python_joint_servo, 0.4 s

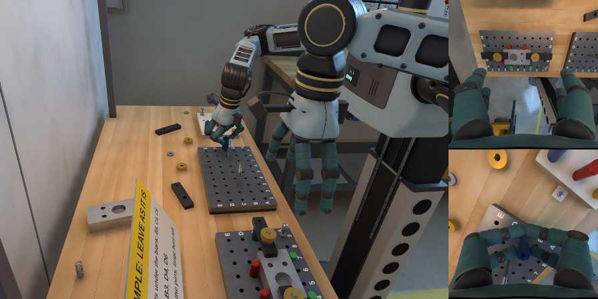R joints 70 49 -89 116 -115 87 35, 416 -182 45, 8 -12 -99, -83 -55 0, 0, tips 19 -5 109, 19 8 109, -19 16 109, -19 -16 109. L joints 134 71 -120 118 -73 94 -47, 401 300 251, 0 0 -100, 0 -100 0, 112, tips 19 66 131, 19 -66 131, -19 -66 131, -19 66 131. Torso joints 739. Base. Camera 605 666 516, -20 -84 -50, -98 18 9
right.servo_j([1.225, 0.863, -1.558, 2.032, -2.004, 1.527, 0.609])
right.gripper.move(0.000)
right.move_thumb(0.019, -0.005, 0.109)
right.move_index(0.019, 0.008, 0.109)
right.move_middle(-0.019, 0.016, 0.109)
right.move_ring(-0.019, -0.016, 0.109)
left.servo_j([2.331, 1.246, -2.103, 2.055, -1.280, 1.641, -0.813])
left.gripper.move(0.112)
left.move_thumb(0.019, 0.066, 0.131)
left.move_index(0.019, -0.066, 0.131)
left.move_middle(-0.019, -0.066, 0.131)
left.move_ring(-0.019, 0.066, 0.131)
torso.move(0.739)
base.move(0.000, 0.000, 0.000)

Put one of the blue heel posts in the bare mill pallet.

right.servo_j([1.215, 0.860, -1.564, 2.024, -2.016, 1.516, 0.609])
right.move_thumb(0.019, -0.004, 0.108)
right.move_index(0.019, 0.007, 0.108)
right.move_middle(-0.019, 0.013, 0.108)
right.move_ring(-0.019, -0.013, 0.107)
